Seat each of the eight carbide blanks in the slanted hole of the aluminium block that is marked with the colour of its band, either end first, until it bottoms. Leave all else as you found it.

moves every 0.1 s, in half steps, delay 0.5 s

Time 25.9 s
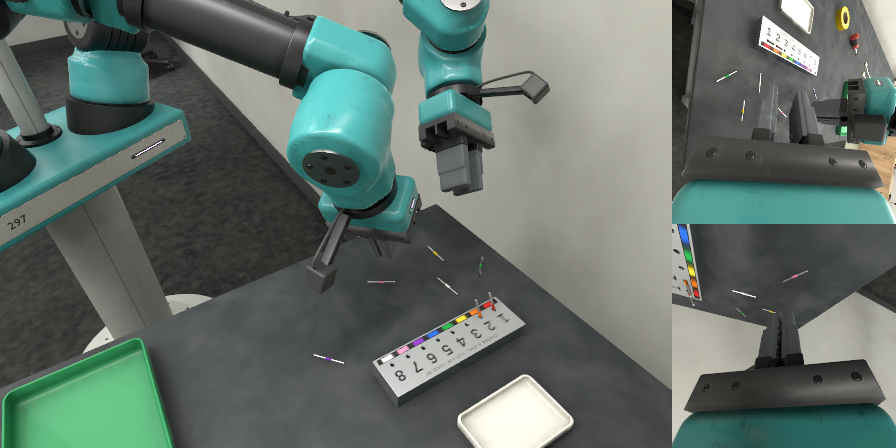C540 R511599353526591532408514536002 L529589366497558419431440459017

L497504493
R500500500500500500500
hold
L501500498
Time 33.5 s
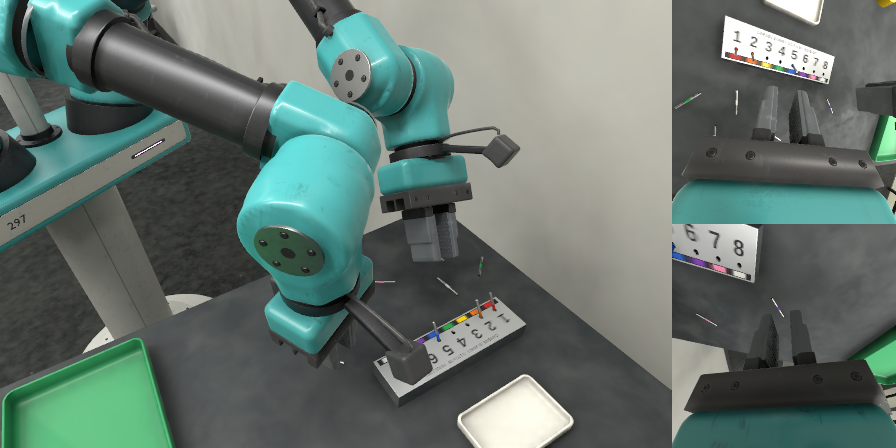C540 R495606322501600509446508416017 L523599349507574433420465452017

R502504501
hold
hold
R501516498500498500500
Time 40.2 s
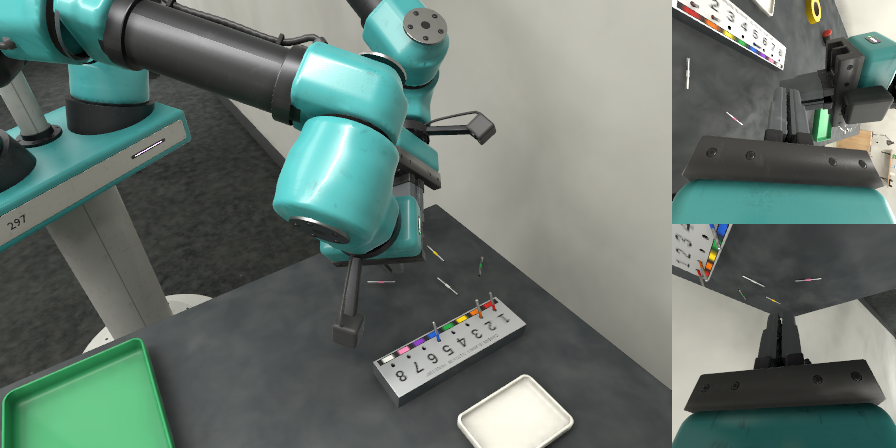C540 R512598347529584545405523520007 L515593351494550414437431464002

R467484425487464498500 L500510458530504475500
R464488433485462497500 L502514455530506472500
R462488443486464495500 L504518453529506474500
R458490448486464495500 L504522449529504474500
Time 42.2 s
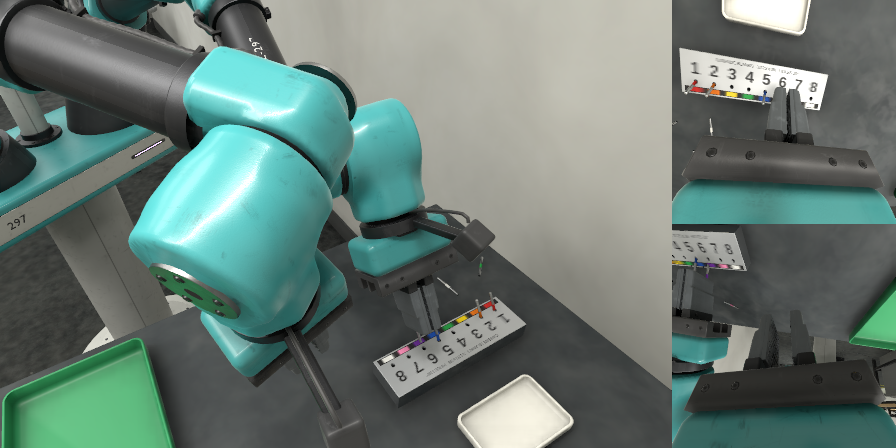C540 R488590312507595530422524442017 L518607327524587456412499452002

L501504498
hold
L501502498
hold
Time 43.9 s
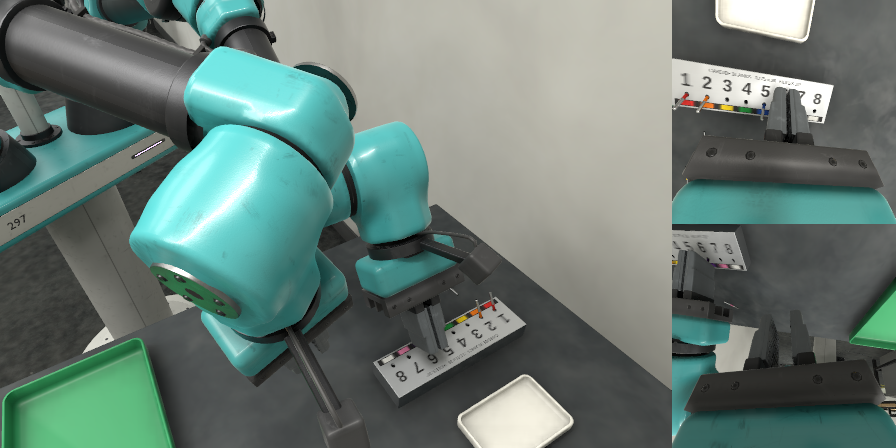C540 R488590312507595530422524442017 L519612324524586455412499452002

L499488502
L495468507
R507502510497494500500 L503454517494498505504
R521506532494484498500 L522456528483496517500
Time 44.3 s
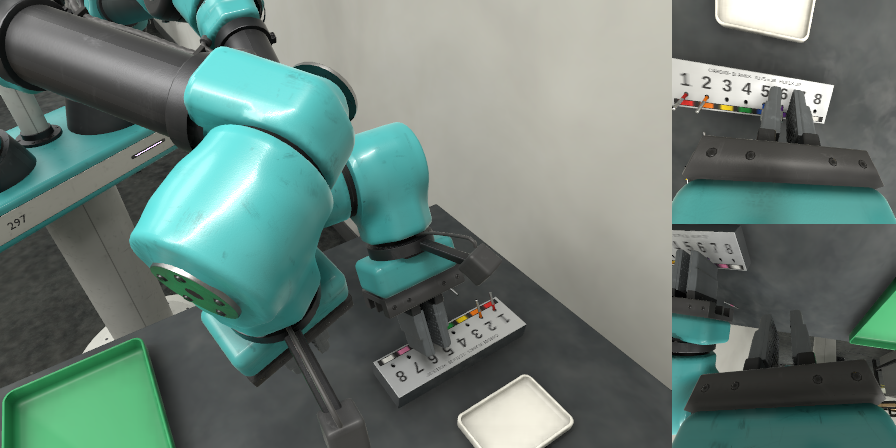C540 R488590312506595530422524442017 L519612324524586455412499452013

R534510556491474499500 L537466538475496524500
R542514569488468496500 L541472542473496525500
R548520578486466495500 L548478546470494525500
R550522582485464497500 L551486549471494526500
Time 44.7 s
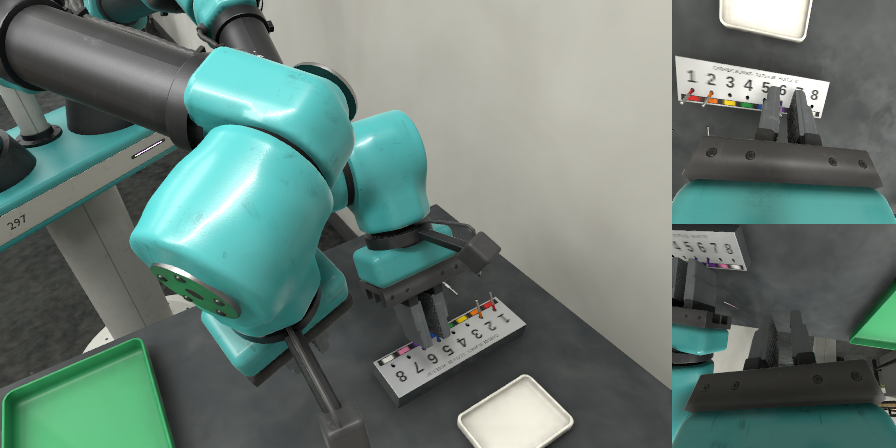C540 R488590312506595530423523440017 L519606326523586454413497451017

R549526576485464497500 L553490550471496526500
R547530575486464495500 L553492553470496525500
R545538571488464496500 L555492554470496525500
R543542567486464495500 L553492553471496526500
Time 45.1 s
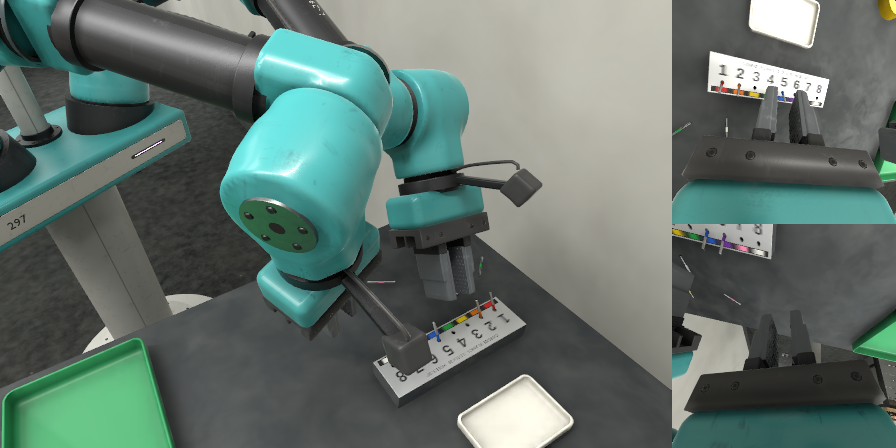C540 R496593324503597524437520425017 L527600334512579440417475451017

R539546559485466497500 L545494544475496524500
R535550554485466497500 L533494533480496518500
R526550543488470496500 L519496518489498509500
R516536529492478497500 L509496509495500504500
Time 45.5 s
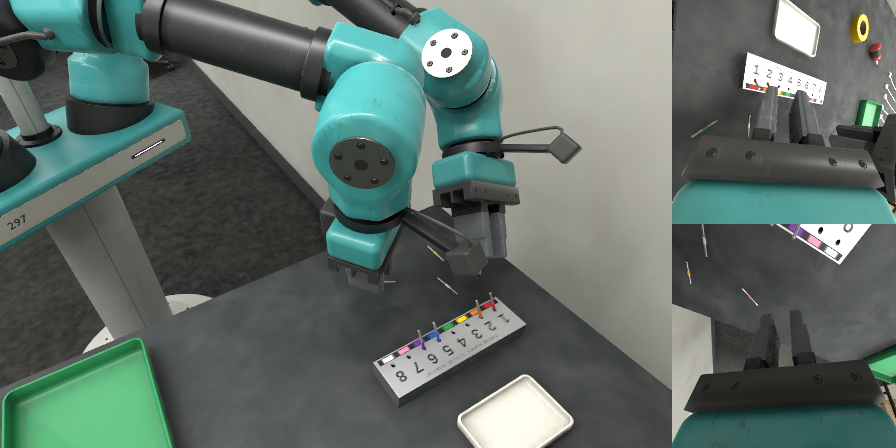C540 R506599342500599513460512409017 L538598345500565424426449456017

R506520512497488498500
R502510504498494499500 L502502501
hold
hold
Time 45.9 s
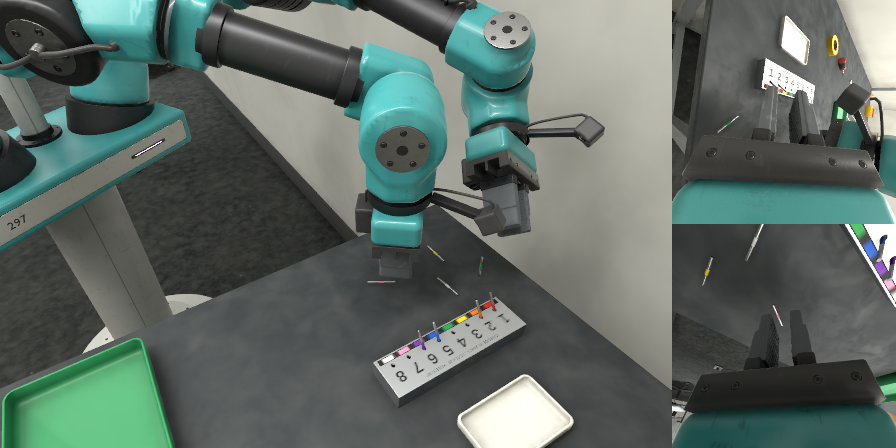C540 R515611355501600502488502401017 L547596354494551414437431464017

hold
R500516500
R499530502
R499530502 L500500500
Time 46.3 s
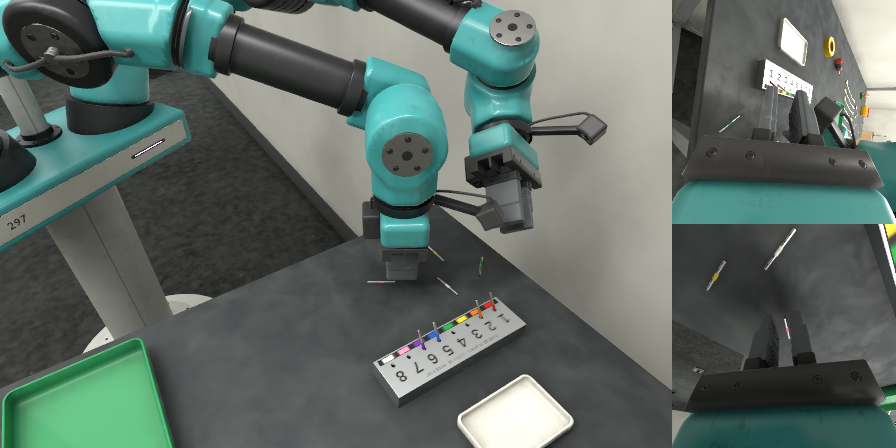C540 R516614357502600500495500400017 L547596354493550414437431465017

R500520500
R500514500
R500508500
hold
R500504500500500500483
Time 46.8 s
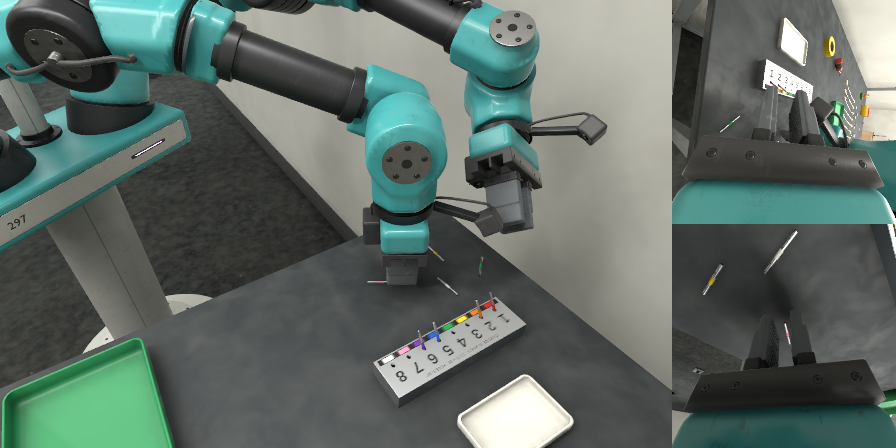C540 R516617357502600500494500400017 L547596354493550414437431465017

hold
hold
hold
R500502500
R500492500504508501500 L500500500
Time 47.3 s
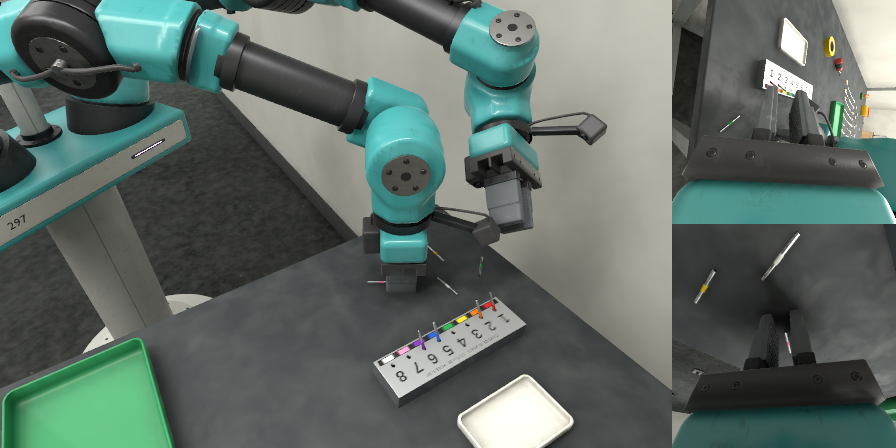C540 R516620357502600500494500400017 L547596354493550414437431465017

R500482500506518502500
R500470500510528503500 L492498501
R498466499512532504500 L483496503
R499464494514534505500 L477492505
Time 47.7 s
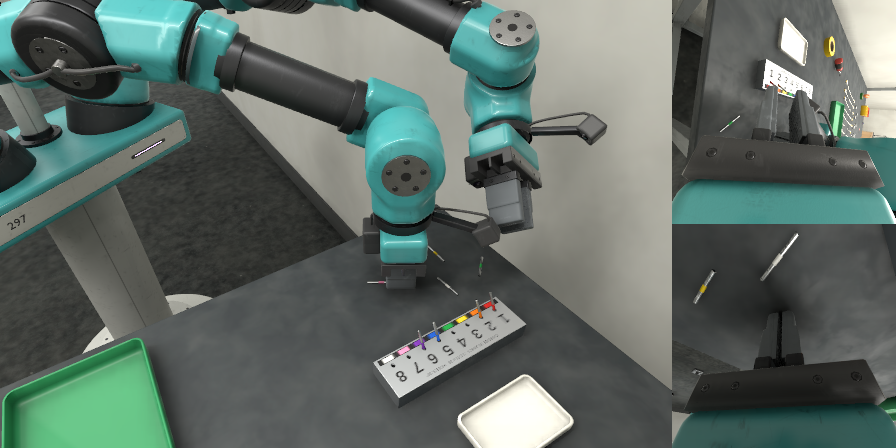C540 R516620357502600500494500400002 L547596354493550414437431465017

R499468494515536503500 L473492508
R498472496515536503500 L471490509
R497472493514534505500 L471490509
R497476493514534505500 L473490510
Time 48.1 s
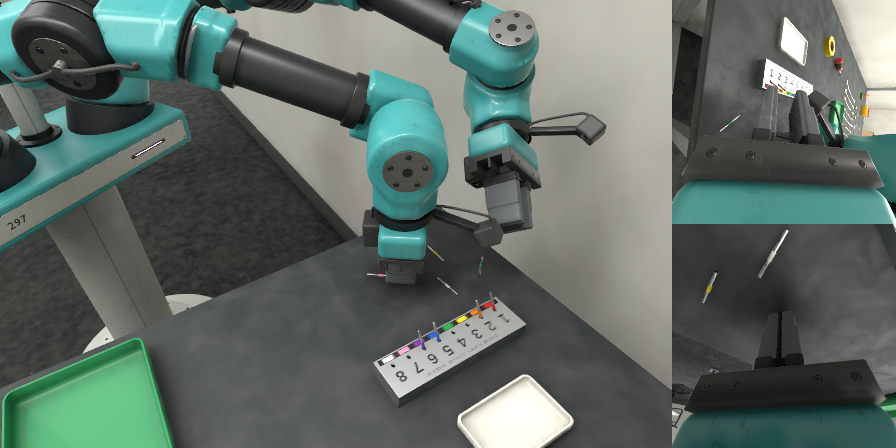C540 R516617357501600504482504402002 L547596354493550414437431465017

R497478493512534504500 L473490510
R499478492513536502500 L473490510
R497480490515536503500 L473488510
R497484490514534505500 L473490510
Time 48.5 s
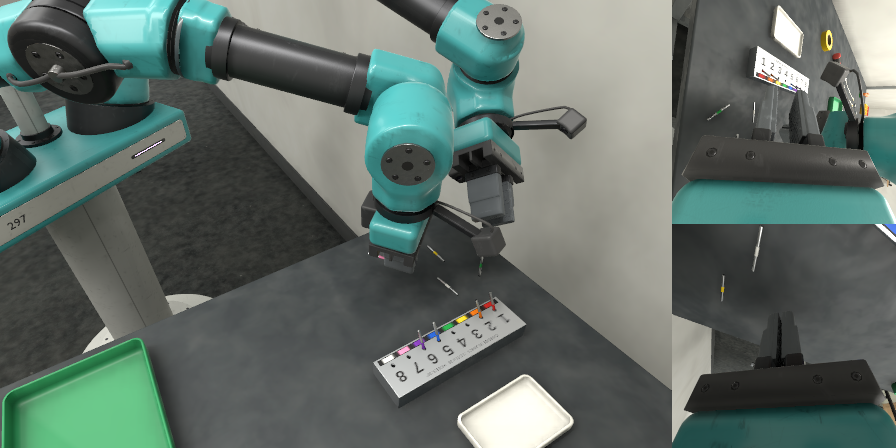C540 R516609356501599515456514411002 L541595355494550414437431465017

R497486490514534505500 L472490512
R497486490515534503500 L472490512
R495486489513534502500 L471488509
R495490489512534504500 L474490509
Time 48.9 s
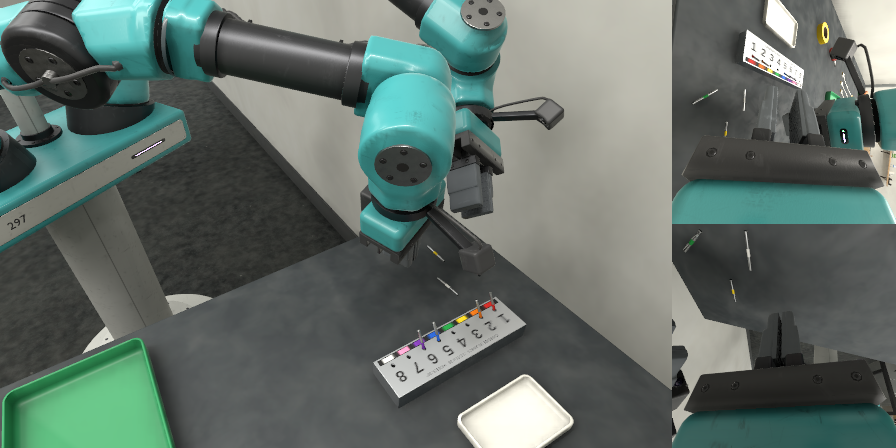C540 R515604354504597526431521430002 L534592358494550414437431465017

R495492489514536505500 L471492509
R497492490515536503500 L471492506
R495494489513536502500 L469492505
R496496488512534504500 L470496501
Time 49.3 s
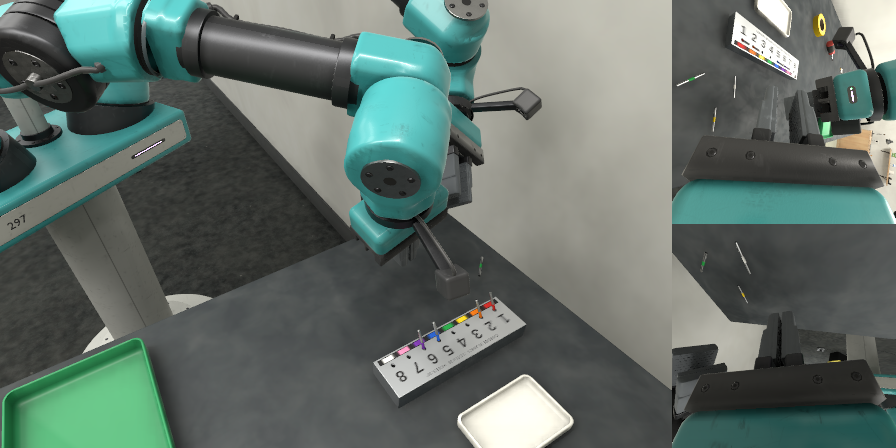C540 R514601352508594534417525450002 L529590360494550414437431465017

R496496488514534505500 L472498495
R497498490515534503500 L476506485
R496496492513534502500 L482508480
R497500493510526503500 L490510483
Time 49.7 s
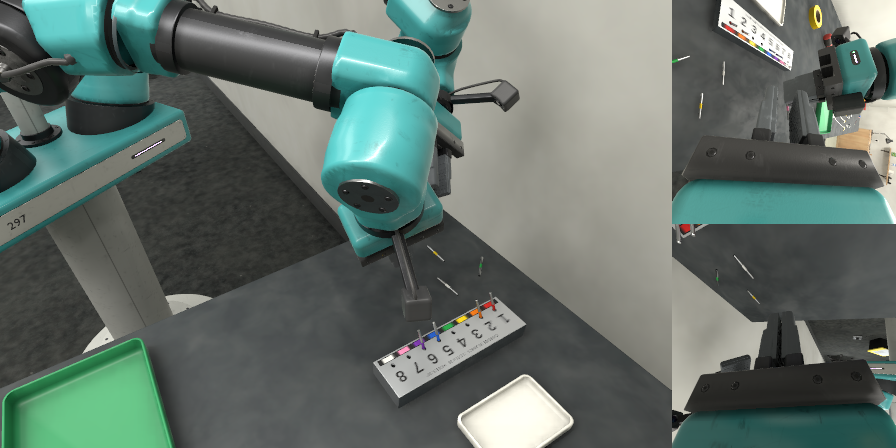C540 R513599350515590540406526477002 L523588362494550414437431465017

R497498493506518502500 L496506488
L500504493
hold
hold
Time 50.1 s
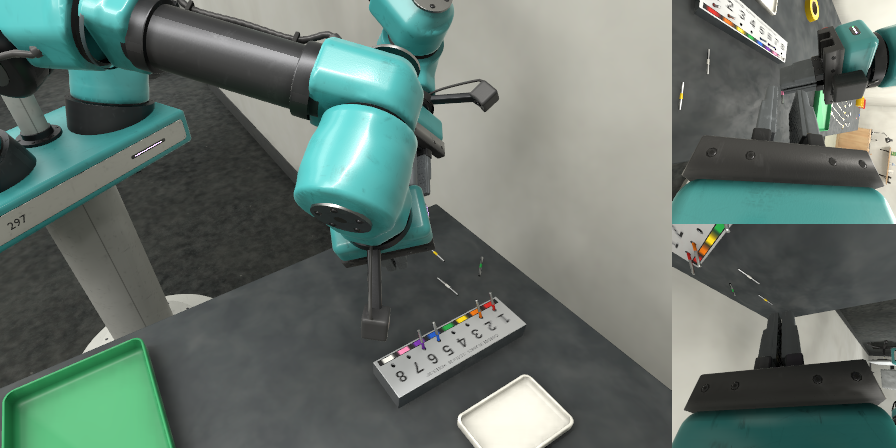C540 R513598348524586544403524505002 L517588361494550414437431465017

R500500500500500500500
L498500499
L497506490
L497510480
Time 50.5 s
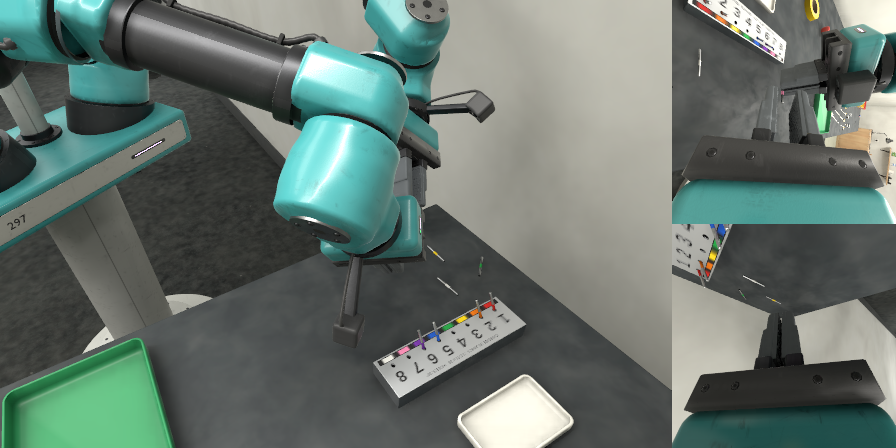C540 R512598347529584545405522520002 L515589358494550414437431465017

L499514474
L500514476
L500512483
L500506490
hold
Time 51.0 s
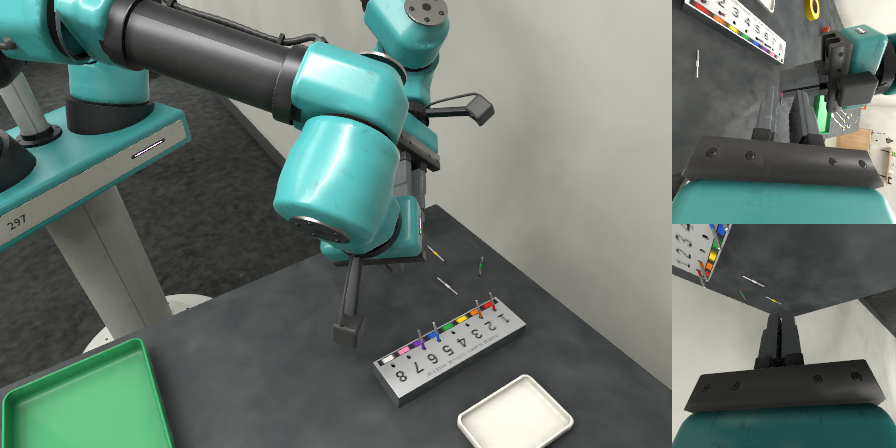C540 R512598347529585545405522520002 L515590356494550414437431465017

hold
L500500500500500500483
hold
hold
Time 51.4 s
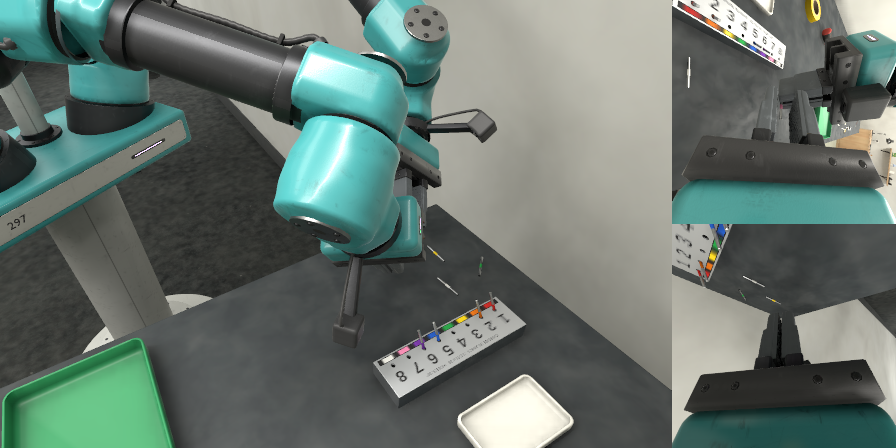C540 R512598347529585545405522520002 L515593352493550414437431465017

hold
R500500500500500500515
hold
hold
hold
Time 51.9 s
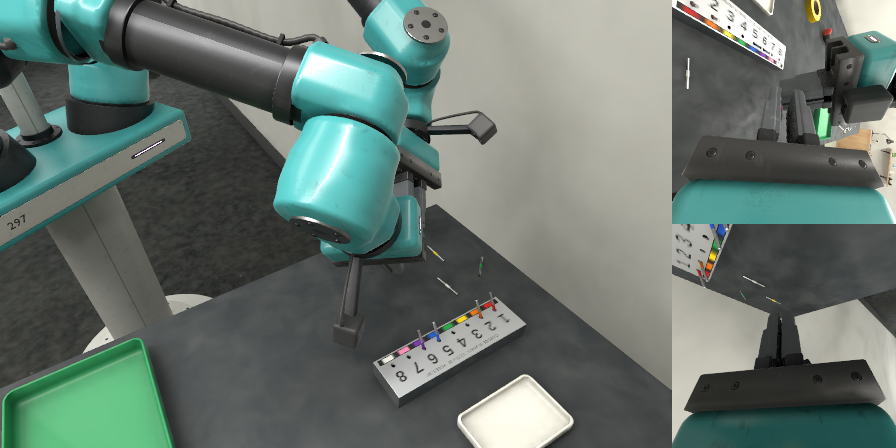C540 R512598347529585545405522520002 L515593352494550414437431465003

R498498496 L500500500501500498500
R491494474497498500500 L499500492507500493500
R478490448492494501500 L498502482514502488500
R454486433487492501500 L495506469522504483500
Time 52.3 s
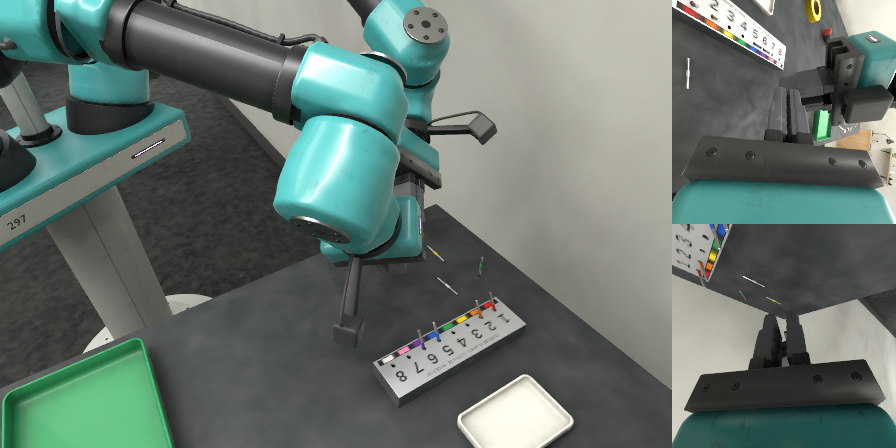C540 R512598347529585545405522520017 L515593352493550414437431465002

R432482430484490501500 L494510464525504479500
R411482442482488502500 L492512455526504477500
R401486464480486503500 L495516452526504477500
R392488480480486503500 L493520448526504477500
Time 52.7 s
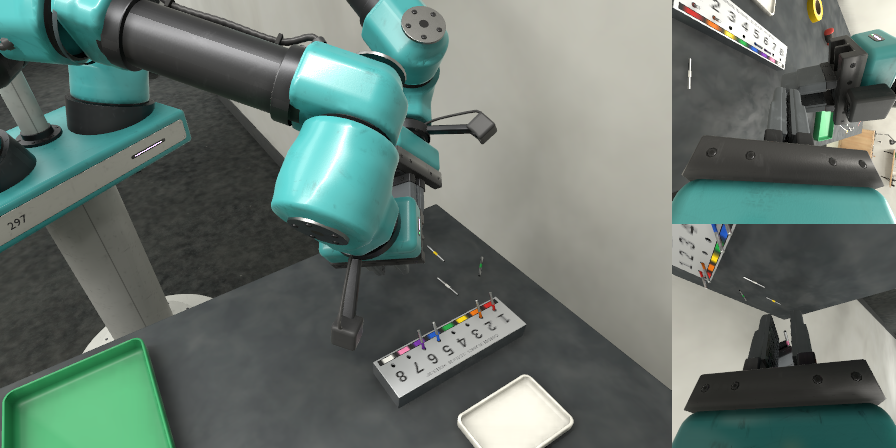C540 R511597343528585544404522518017 L515593350495553416434435462002

R390490488482488502500 L494524449525504476500
R389488487482488502500 L496526450526504474500
R393490485483488503500 L498528454527504475500
R419492486486492502500 L500530458526504477500
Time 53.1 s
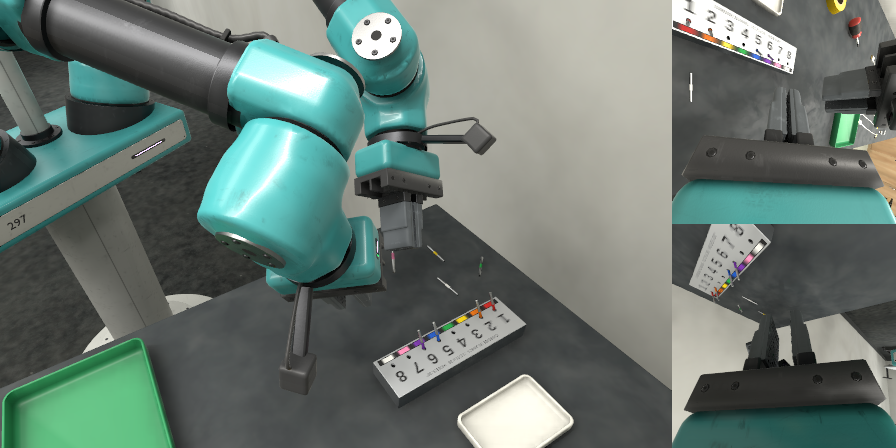C540 R497594330525590536403523509017 L514595343500567425425450456002

R449494489490494503500 L502530467523504477500
R476498493 L502524477518504481500
L504516488512502486500
L503510495
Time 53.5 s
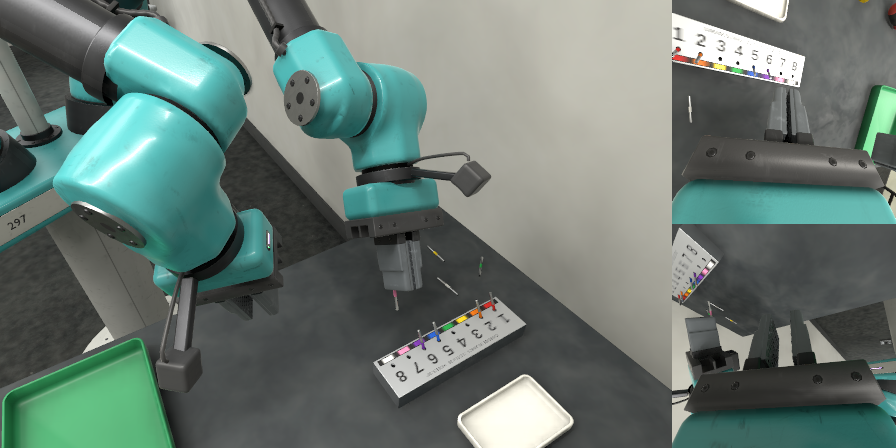C540 R474592326521594525403523497017 L513600333510579440417473452002

hold
hold
hold
L502502497
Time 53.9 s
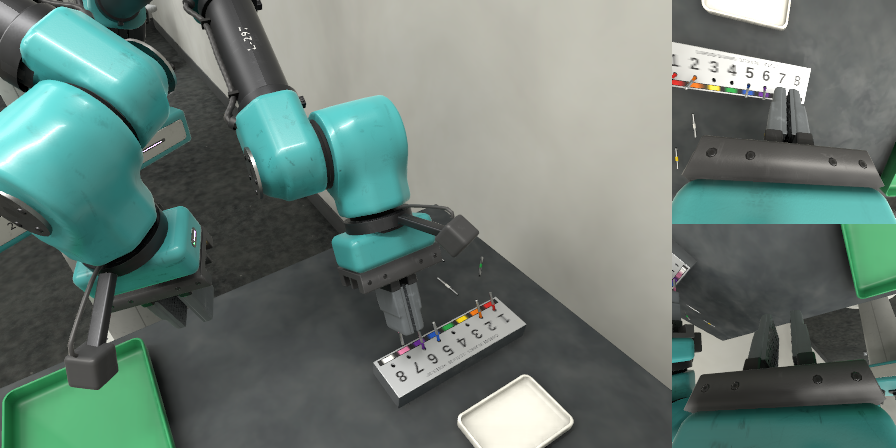C540 R461590324519596519403521490017 L513606325522586454412497452002

L505504493
L505506493
R498498499 L502508497
L501508498
R500500500 L501504498
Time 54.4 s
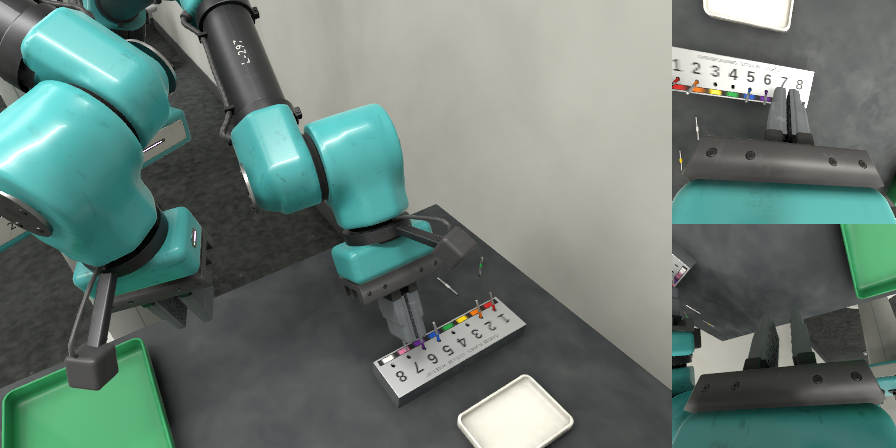C540 R461590324519596519403521490017 L513607325524586455412499452002

L501504498
L501504498
hold
hold
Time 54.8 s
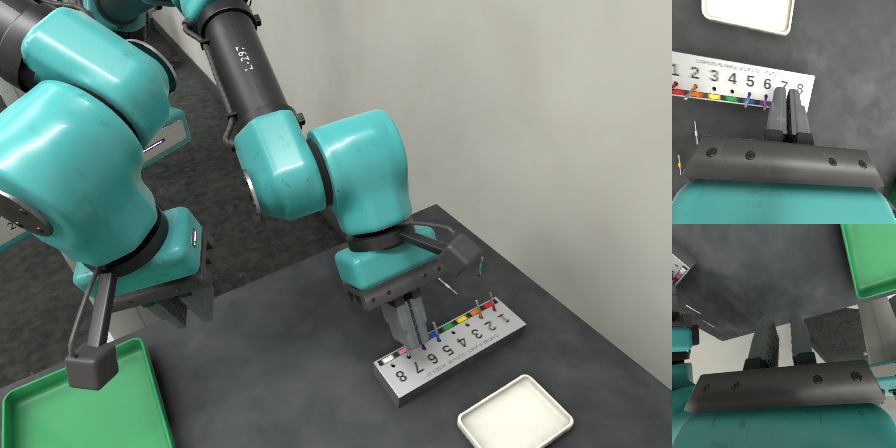C540 R461590324519596519403521490017 L514608324523586455412499452002

hold
L502508497
L505514493
L503514492
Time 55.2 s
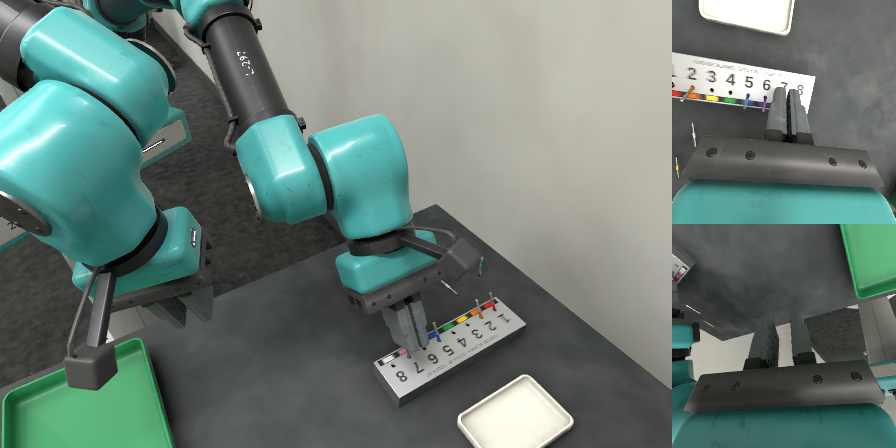C540 R461590324519596519403521490017 L514609323523586455412499452002

L503510495
hold
hold
hold
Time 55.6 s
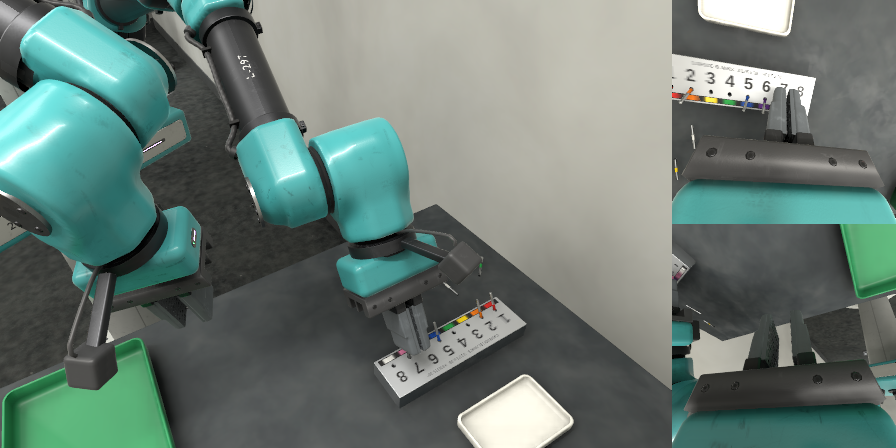C540 R461590324519596519403521490017 L514611322523586455412499452002

L500502500501500498511
hold
hold
hold
L499488502
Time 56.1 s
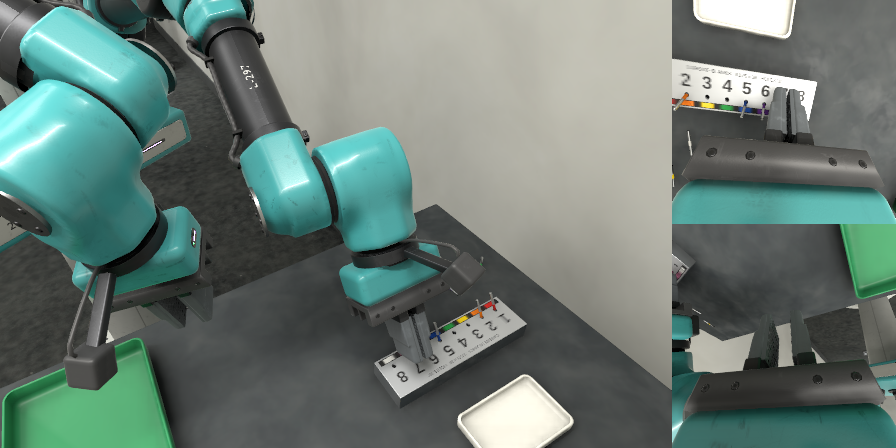C540 R461590324519596519403521490017 L515612322523586455412499452002

L495468507
R511500508497498500500 L504458518496498502504
R532504520493496500500 L523462533493498507500
R554506534490492500500 L545470551490498510500
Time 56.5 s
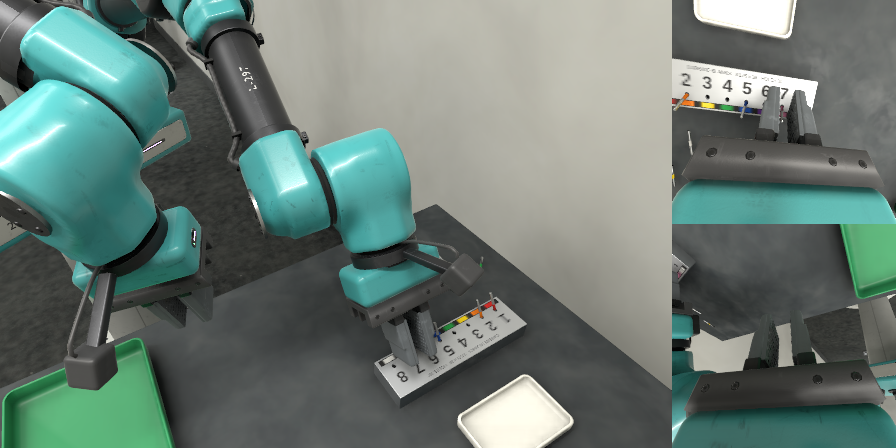C540 R461590324519596519403521490017 L515612322524586456412500452013

R572508544486490502500 L561472566487498511500
R583510549484490501500 L570478577486498512500
R586512551484490501500 L573484581486498512500
R585514550484490501500 L572492578487498511500
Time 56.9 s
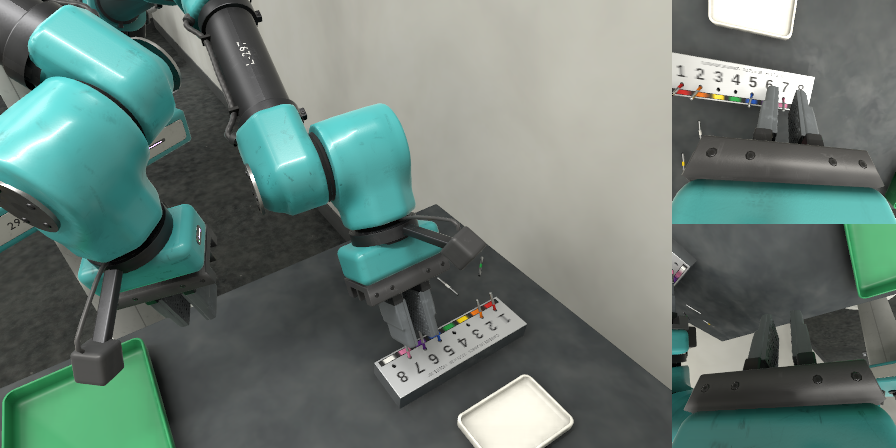C540 R464591326518597517403520488017 L517605326523586454413497451017

R585516550484490501500 L574494579489498512500
R583518549484490501500 L574498579489498512500
R585520550484490501500 L574498582487498511500
R583522549484490501500 L573498581489498509500
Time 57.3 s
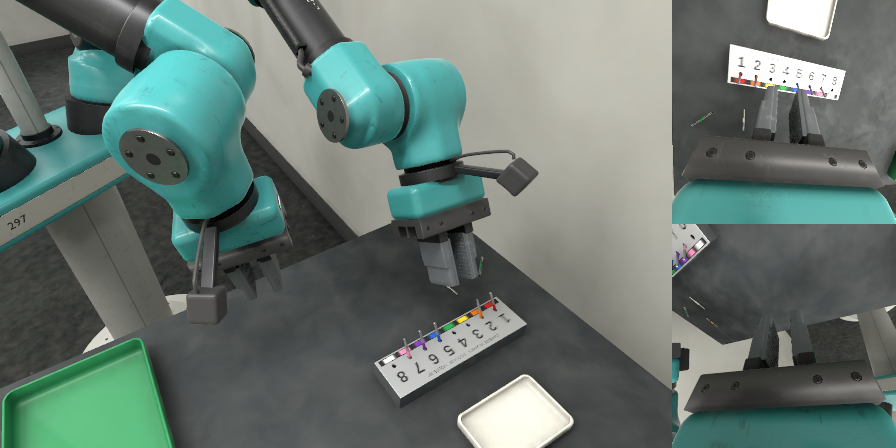C540 R479592335516598509404518480017 L529600340517583447414486450017

R581524548483490500500 L572496578490498510500
R584528547483488500500 L563496570490498510500
R582532546483488500500 L546496550493500507500
R580540547482488502500 L528496530495500504500
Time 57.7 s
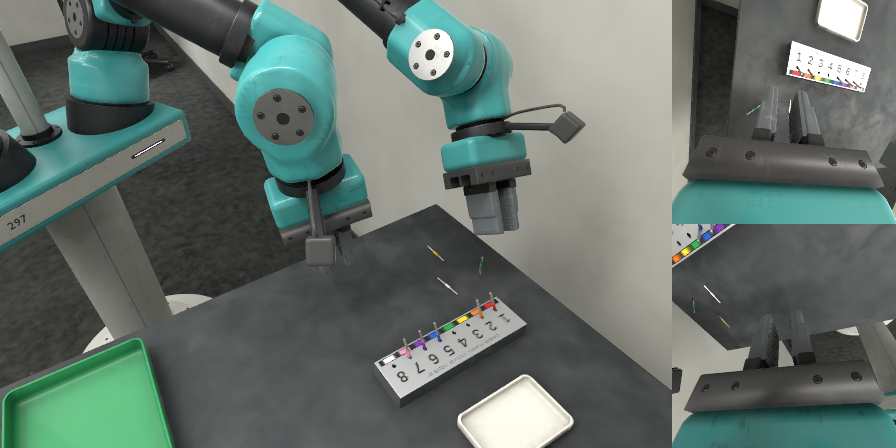C540 R500596347514599497406513470017 L547599359511578438417473451017

R574546545480486501500
R564548538480486501500
R543536523486490500500
R524524512493494500500
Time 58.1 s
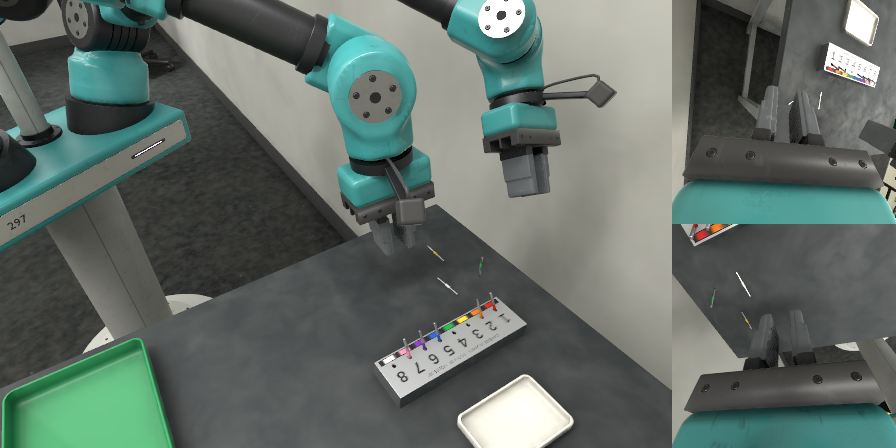C540 R518602358514598486408507461017 L561598374506574433420464452017

R508510506496498499500
R502502501
hold
hold
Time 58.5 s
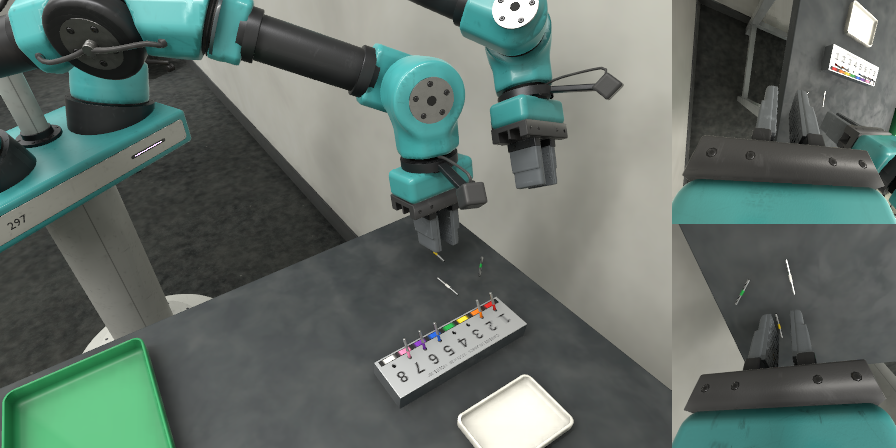C540 R531612366515596474412501452017 L562598375506573432420463453017

hold
R504514491
R509528484
R506530487
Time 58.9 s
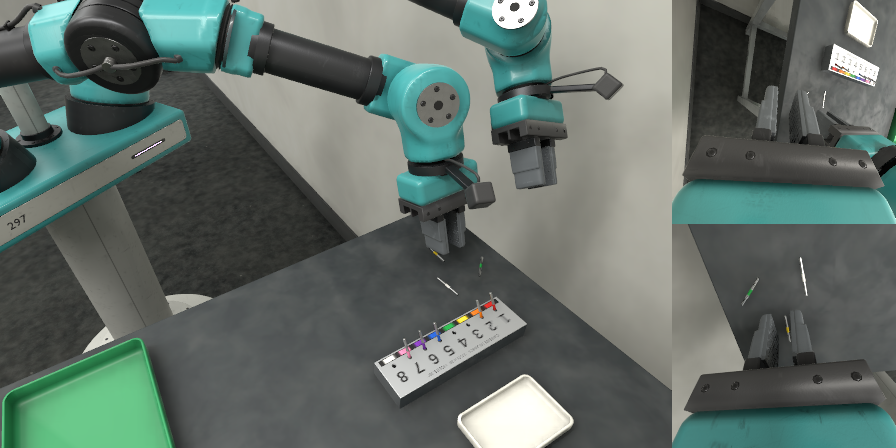C540 R532613367515595473413500451017 L562598375506573432420463453017

R505520493
R502514497
R500508500
R500504500500500500483
hold
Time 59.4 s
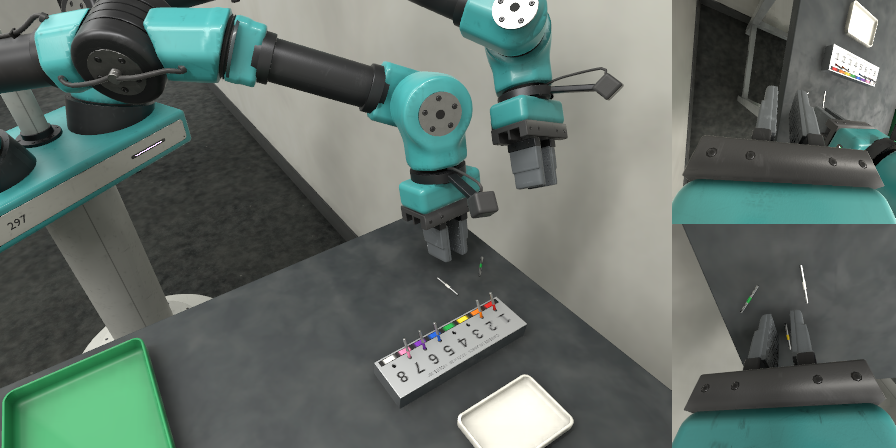C540 R533617364515595473413500451017 L562598375506573432420463453017

hold
hold
L500500500
hold
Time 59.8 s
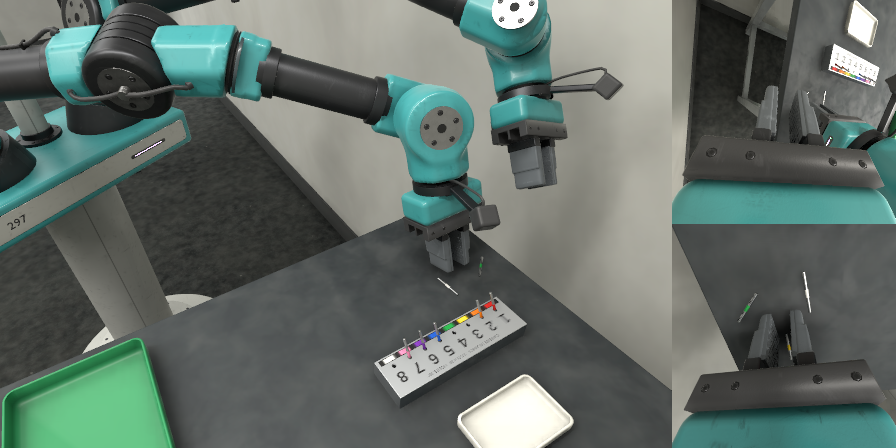C540 R534619364515595473413500451017 L562598375506573432420463453017

hold
R484492506500516500500
R468482514500532500500
R457482519500536500500
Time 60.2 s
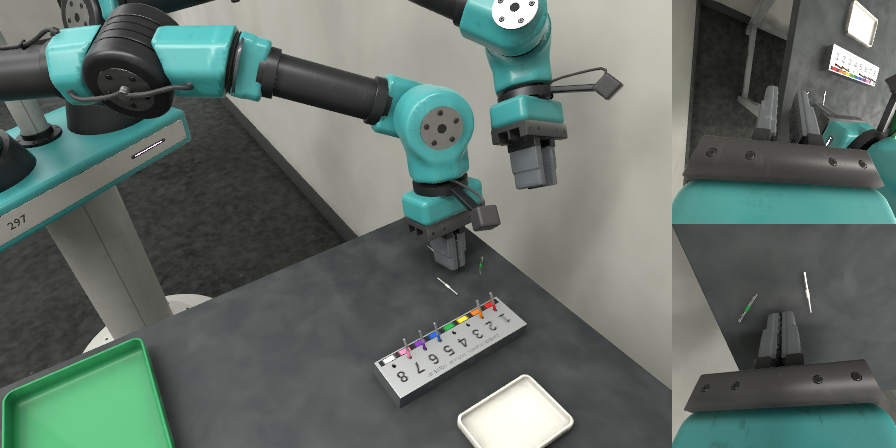C540 R534619364515595473413500451002 L562598375506573432420463453017

R453498521500536500500
R467506516500528500500
R484510508500518503500
R493510503502510501500
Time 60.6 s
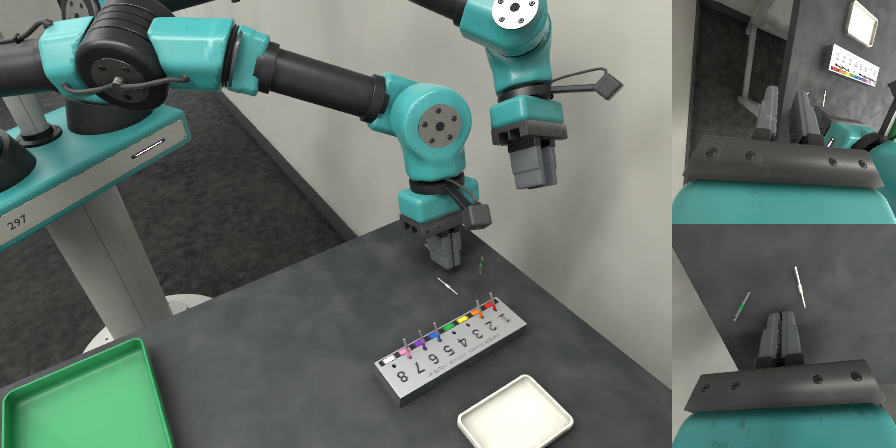C540 R531618365513595472409500459002 L562598375506573432420463453017

R499506502500504500511
hold
R500502500
hold
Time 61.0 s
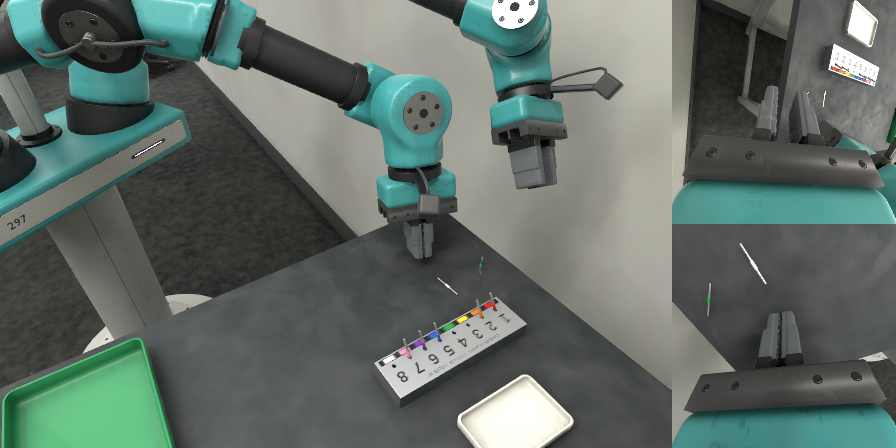C540 R523617368506595469402500481002 L562598375506573432420463453017

hold
hold
R500500500502500501500
R500500500509500501500
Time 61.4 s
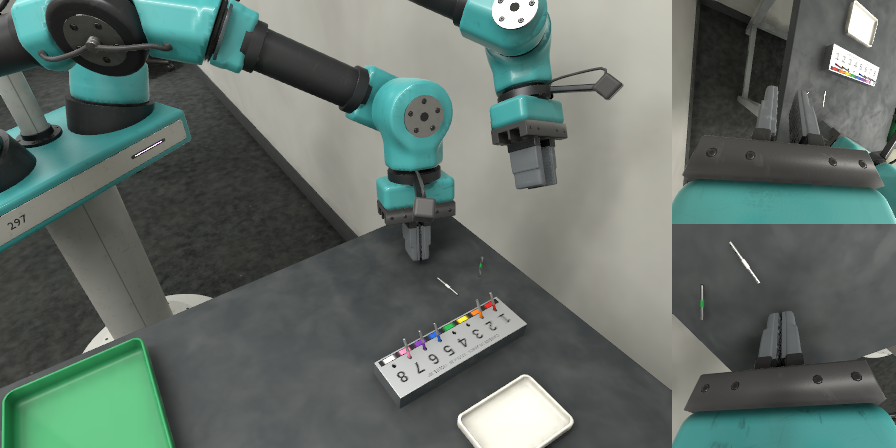C540 R523618369505595469401500484002 L562598375506573432420463453017

R500502500520500502500
R500504503529500504500
R501506506533500506500
R499504504528500505500
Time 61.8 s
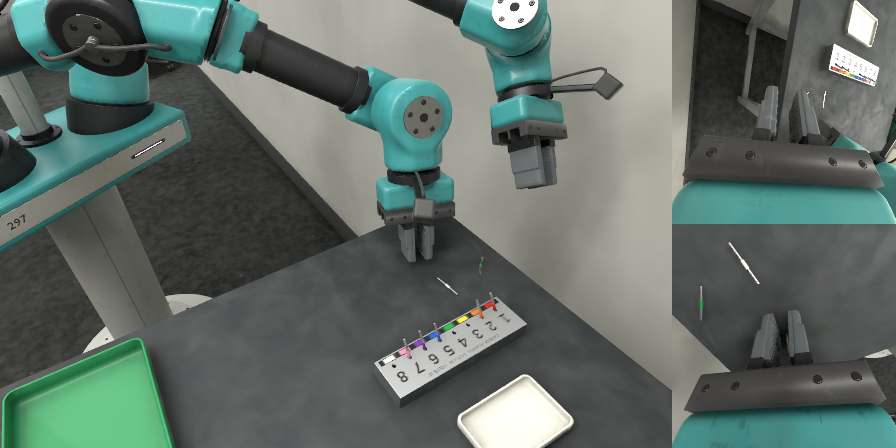C540 R523619369505595470401500484013 L562598375506573432420463453017

R499504502519500504500
R500504500510500503500
R499506502504500501500
hold
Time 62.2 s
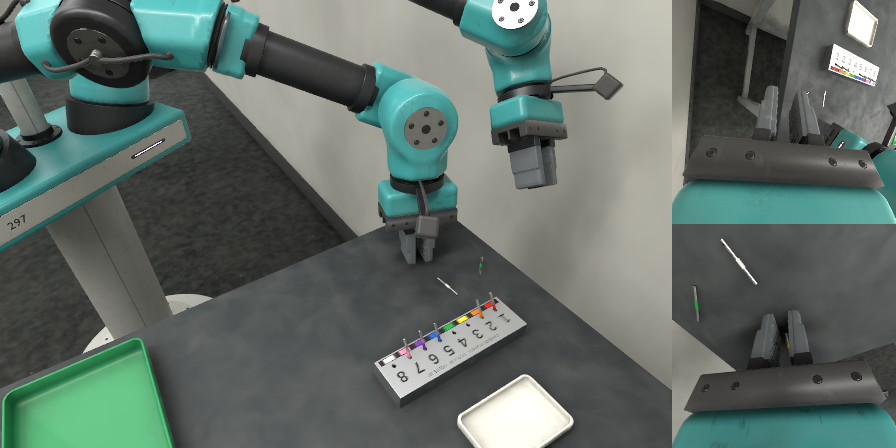C540 R523619369502599486401500484013 L562598375506573432420463453017

hold
R500502500
R500502500500500500487
hold
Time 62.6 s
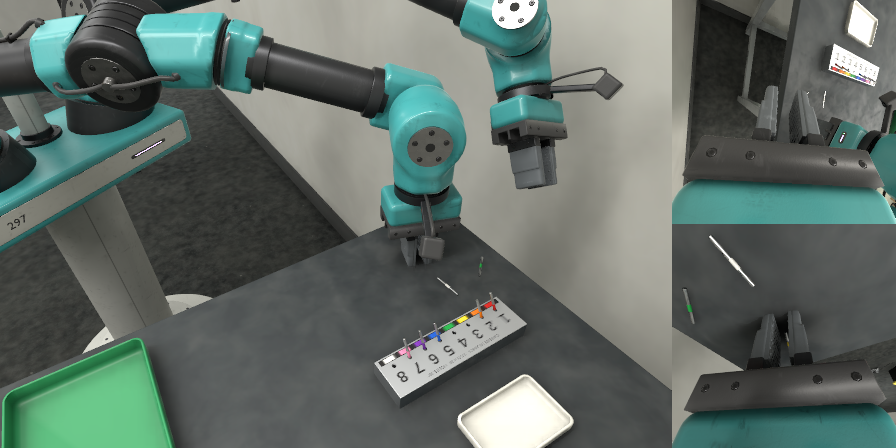C540 R523620369500600499401500484013 L562598375506573432420463453017

hold
R500502500
hold
hold
R496462492512506494500 L477494494495500504500
